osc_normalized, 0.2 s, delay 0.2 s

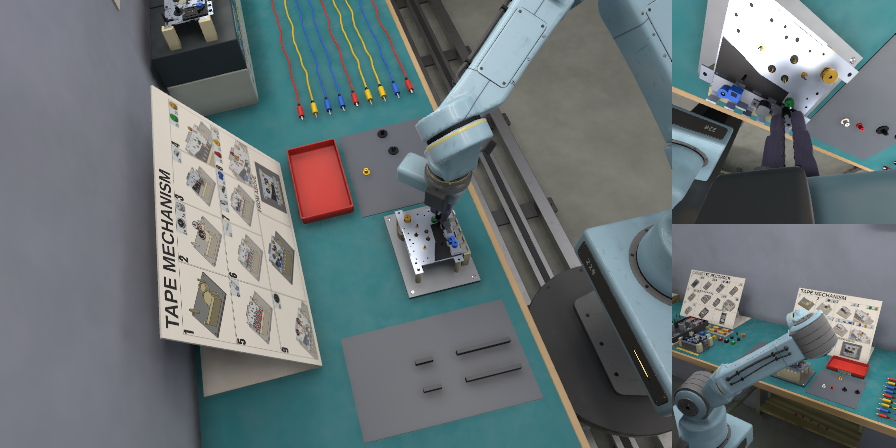R 442 -144 74, 1 1 -100, 71 -70 0, 8. Camera 622 276 791, 0 -52 -85, -97 19 -12

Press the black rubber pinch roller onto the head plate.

[0.000, 0.000, -0.002, 0.000, 0.000, 0.000, 0.84]
